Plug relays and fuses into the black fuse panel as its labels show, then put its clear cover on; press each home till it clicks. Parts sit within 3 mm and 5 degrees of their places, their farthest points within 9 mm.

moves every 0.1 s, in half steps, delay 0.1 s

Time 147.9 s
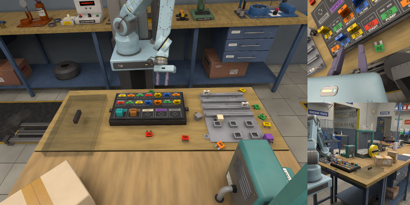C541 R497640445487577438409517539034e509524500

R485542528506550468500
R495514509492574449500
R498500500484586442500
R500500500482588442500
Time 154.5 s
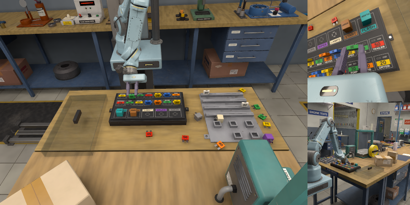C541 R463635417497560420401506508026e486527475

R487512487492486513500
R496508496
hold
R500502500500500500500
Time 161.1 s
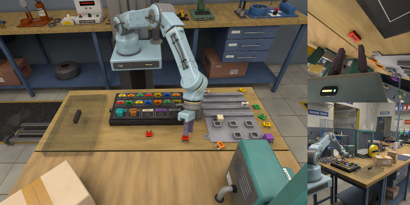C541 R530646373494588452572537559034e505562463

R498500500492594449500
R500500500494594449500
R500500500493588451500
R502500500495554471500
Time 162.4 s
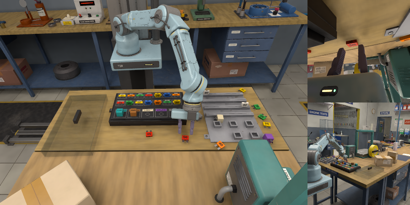C541 R529649372494587452599499486034e510567465

R498514496
R499508494
R500504496
hold
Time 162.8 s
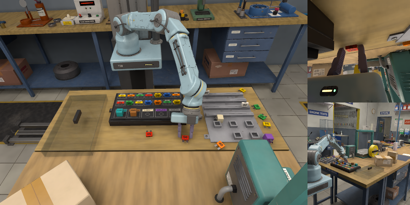C541 R529652371495587452599499487034e509569464

hold
R500500500500500500482
hold
hold
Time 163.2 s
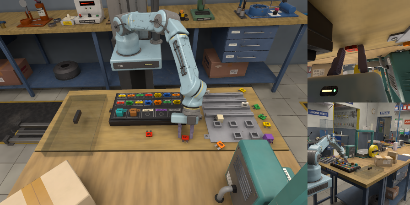C541 R529652370495587452599499487034e509570464

hold
hold
hold
R500486500
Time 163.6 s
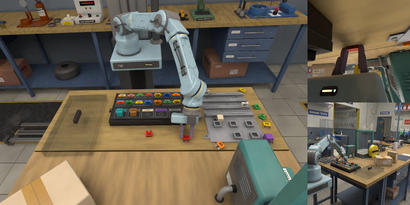C541 R529652370495587452599499487026e509570464

R498472502500502500500
R487460509497508492500
R474456515494516483500
R451454527492522477500
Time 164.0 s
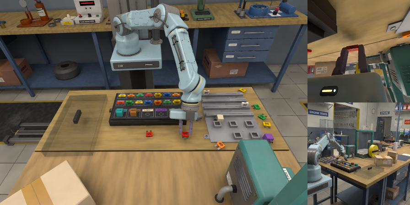C541 R526644372497587450598492481026e508560466

R436460537493524473500
R427462542493524471500
R427464542493524473500
R427468540493526475500
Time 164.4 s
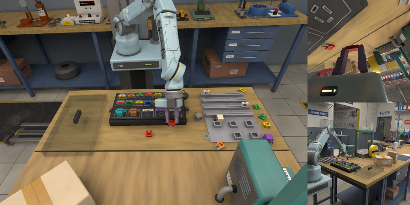C541 R511636381505583445589471465026e497541470

R427472540493526475500
R427476540493524473500
R425476542493526473500
R425476540491526475500
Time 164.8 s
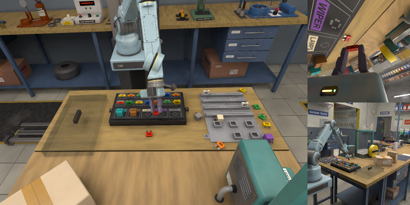C541 R495630390509578438573452451026e480527472

R429478540491526477500
R429486540489526477500
R427494542487526476500
R425498540486528478500
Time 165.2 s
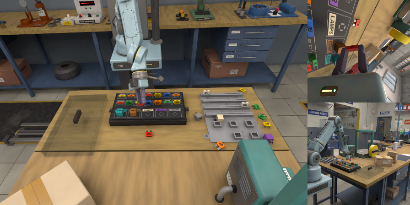C541 R479626399509571430552436443026e461520474

R427498538486526480500
R429500540484526480500
R427504540482526478500
R427508540482526478500
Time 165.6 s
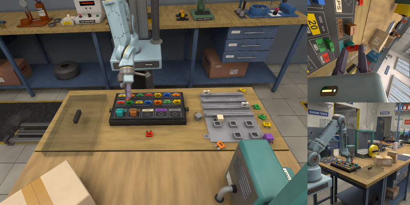C541 R462626408505561421529423443026e447519474

R429514538480524480500
R446520530482520482500
R464524520484522478500
R483516508489534453500e460534477
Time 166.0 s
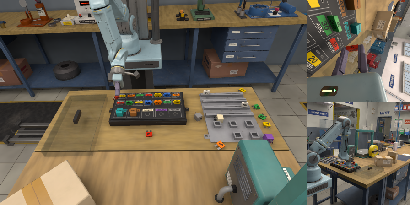C541 R450630414499549413506413451026e436526469

R496506502494546423500e449522492
R500502500498550407500
R500500500498552405500
R500500500496552407500
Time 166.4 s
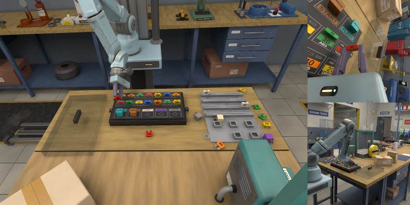C541 R450631415498548412437432464026e423531468

R500500500496552407500
R500500500498552405500
R500504500498548411500
R500520500498530445500e436560493
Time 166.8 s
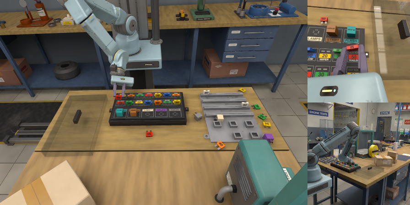C541 R450631415498548413400492498026e407539469

R498534498498510482500e451566485
R500526500e473544489
hold
hold
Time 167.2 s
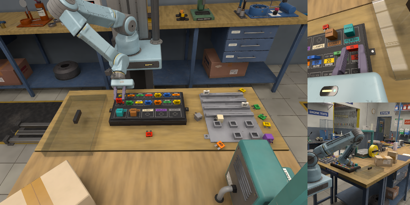C541 R449636415498548412400500502026e400549467

hold
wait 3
R500502500
R498504500e486512500
R498506502e478520502
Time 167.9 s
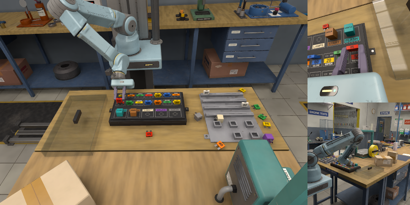C541 R449637415498548412400499502026e399550467

R498508502e478524500
R502510500e480524498
R500510498e484526498
R500510500e480526500
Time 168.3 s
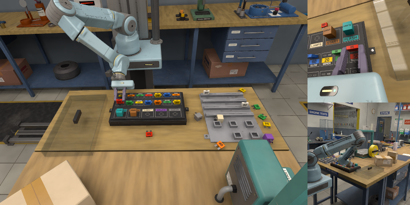C541 R449638415498548412400500502026e395555467

R500512500e480526500
R500514498e482528500
R500514498e482528500
R500516498e484530498
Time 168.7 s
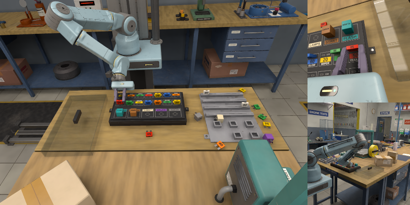C541 R449639415498547412400500502026e391561467

R500520498e484530498
R500520498504500500500e490526499
Re496514498
hold
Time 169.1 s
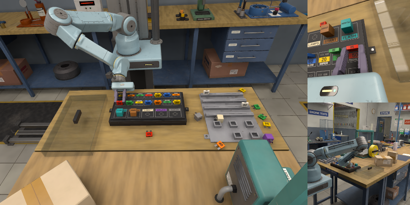C541 R449641415498547412400500502026e388565468

hold
hold
R500506498
R500502498504500500510
R500502498502500500503
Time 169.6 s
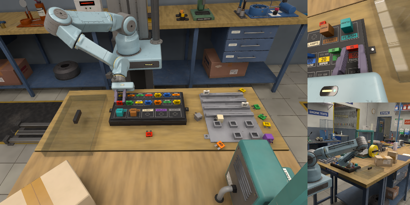C541 R449641415498548412400500502028e388564468

hold
R500500500
hold
hold
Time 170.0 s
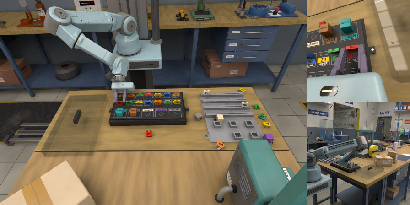C541 R449641415498548412400500502029e388564468

R500476500
R500454498502498500500
R505458494513494493500
R509476487524492487505
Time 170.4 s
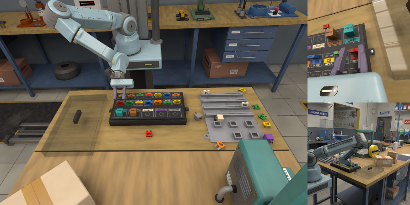C541 R449634414501552414400502500029e389554472

R519488478530490483500
R527492471530488481500
R530492467530488481500
R528494467532486479500
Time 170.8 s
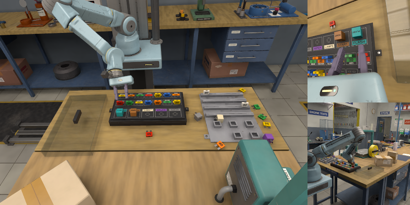C541 R454632408515568428401515494034e393544475

R530496469532486479500
R529496471530488481500e566454489
R525496477524490487500e572456488
R518500482517494490500e580458487
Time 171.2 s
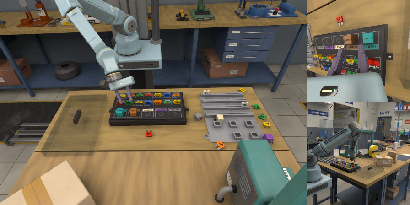C541 R460631402530579446405530490034e406534474

R514500485513496491500
R514500485513494493500e608460486
R512498483515494492500e619468483
R518496480519492490500e609488480
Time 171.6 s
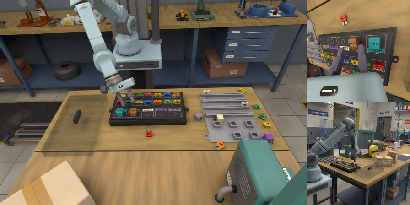C541 R464630398538582456408537489034e429526470

R519498478523492489500
R521502474527492489500
R526504469531490491500
R530506467535488496500
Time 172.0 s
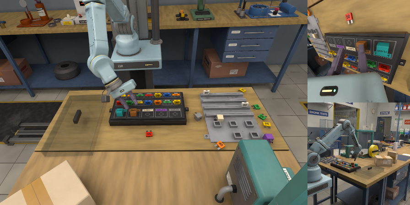C541 R469630392547585476412546491034e444531463

R530508467536488502500
R528516469533490510500
R528526469528490519500
R530530467523492527500
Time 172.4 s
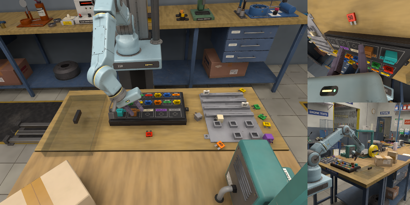C541 R475633385542591502409542495034e456545454

R532532465519494530500
R530532467514494534500
R528534467510494535500
R525536473508494535500
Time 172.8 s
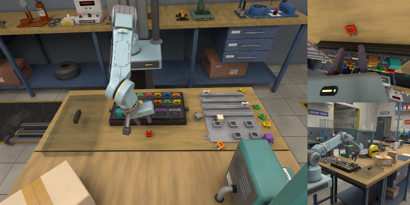C541 R481641378518597514402519494034e469564447

R518540480508494535500
R511530487505496525500
R505514494501498510500
hold
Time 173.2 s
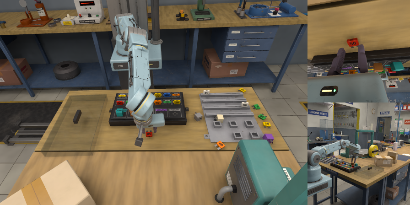C541 R484647375499598519400501492034e475580445

hold
R500500500
hold
hold
R500502500
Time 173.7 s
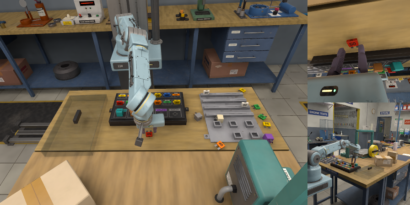C541 R484647375499598518400501492034e475580445

R500510500
R498520500
R498522500
R500516500
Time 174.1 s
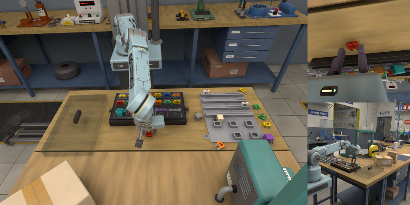C541 R484650375499598519400501492034e475582445

R500510500
R500508500
hold
hold
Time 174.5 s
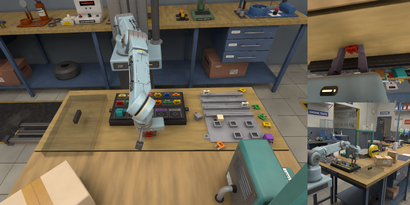C541 R484652375499598518400501492034e475583444

R500500500500500500482
hold
hold
hold
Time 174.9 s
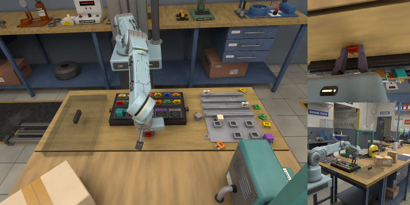C541 R484652375499598518400501492027e475583444

hold
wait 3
R500486500
R500474500500494500500
R502478500501458492500
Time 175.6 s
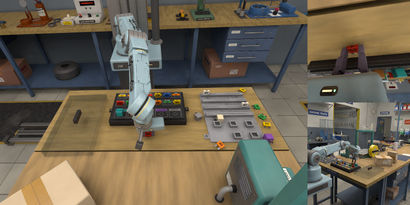C541 R484650375499598518400501491026e475581445

R502492500502420484500
R498500500502402482500
R498500500502400482500
R502500500502400480500
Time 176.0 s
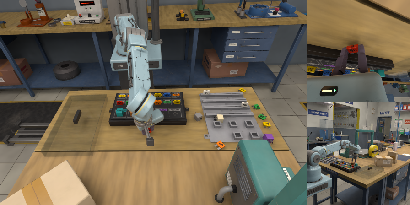C541 R484648375499598518424511436026e473580444

R502500500502400480500
R500500500502400480500
R500500500502400482500
R500502500502398482500
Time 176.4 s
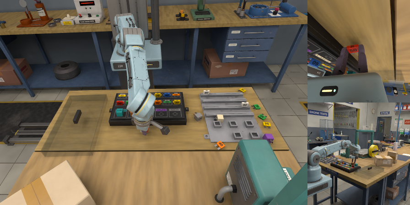C541 R484648375499598518491518402026e471579444

R500500500502400482500
R498500500502400480500
R500500500502402480500
R502500500502400480500
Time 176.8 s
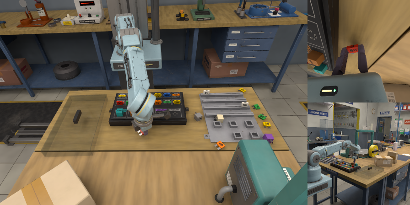C541 R484648375499598518563515424026e469579444

R502500500502398480500
R500500500502400482500
R500500500502400482500
R500502500502400480500
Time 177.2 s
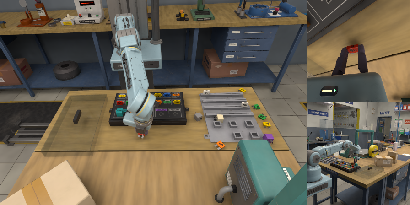C541 R484648375499598519599503489026e468580443

R500502500502398480500
R500500500500400480500
R500498500500400480500e482496496
R500498500502398480500
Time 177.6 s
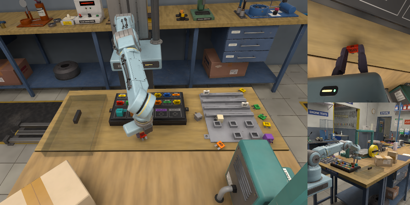C541 R484648375499598519584491553026e466580443

R500502500502400480500
R502502500502404482500
R500500500502404482500
R500500500502406480500
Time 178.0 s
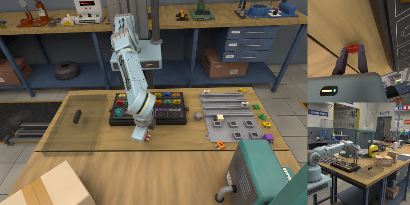C541 R484648375499598519522482596026e464581443

R498492502496424477500
R497480506491456475500
R497472512489478473500
R500474520487482470500
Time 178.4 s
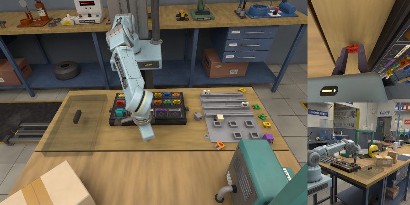C541 R484646376505599516467487593026e458575443

R501476524485482470500
R499478526483482472500
R499480526481482474500
R499480526479482475500
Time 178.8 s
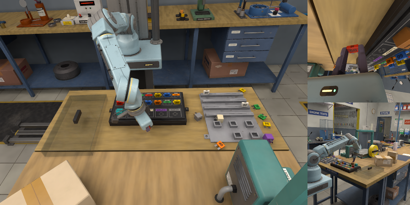C541 R484641381526596505451509587026e438559448

R501482526476482477500
R499484526474482479500e427480524
R499486526472482485500e433482525
R499488526469482489500e445480526
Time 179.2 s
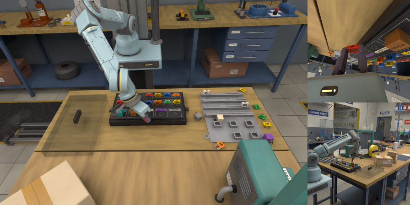C541 R483637387541591492443533575026e423553454

R501490526469484492500e459476526
R499490526466486496500e469472527
R499488526466486500500e485462527
R499490526466488502500e503454525
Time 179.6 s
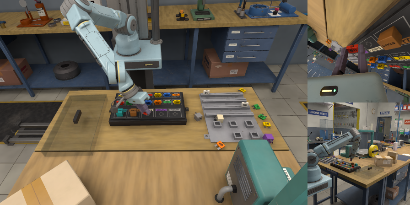C541 R483634393547585475436552557026e416546460

R501492524465490506500
R501492524467490510500
R503490527466492514500
R501490526466494516500e614428529
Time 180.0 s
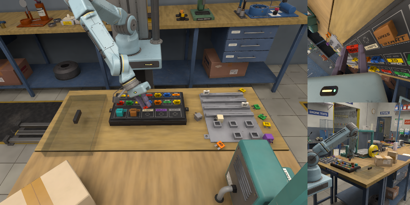C541 R484633399545579458429560537026e428532465

R501488524466494516500e617442529
R500490522468496519500e616458527
R501490524468498521500
R501490524468498521500
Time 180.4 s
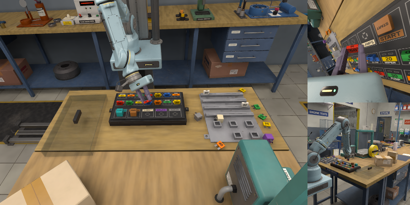C541 R484631404538572442422558521026e447523470

R501492524469498523500
R501496524471500523500
R503498527469502525500
R501500526469502525500
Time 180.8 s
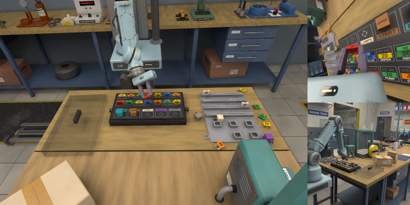C541 R484629410527561425412546506026e469521475

R501500526471502525500
R501502526471504525500
R503506527471504525500
R503512525473504525500
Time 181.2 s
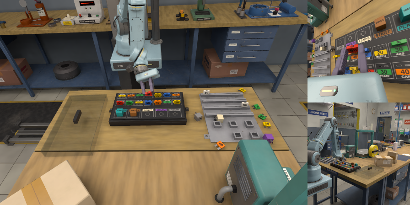C541 R485629416515547413405530500026e483526474

R501514526473506527500e562552485
R503514527471506527500e566558485
R499516530473506525500
R492520537475506523500
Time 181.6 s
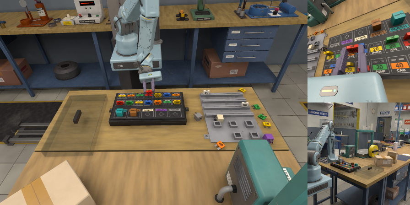C541 R485632422503529404401510500026e498539472

R491520531480506516500
R494518513491502507500
R498512504
R498506500
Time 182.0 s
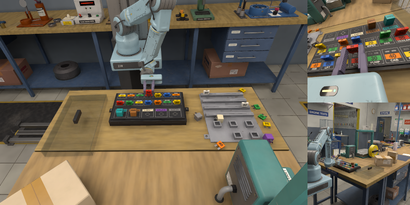C541 R484636427498519402400500502026e505548471

hold
hold
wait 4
R500502500
R500504502
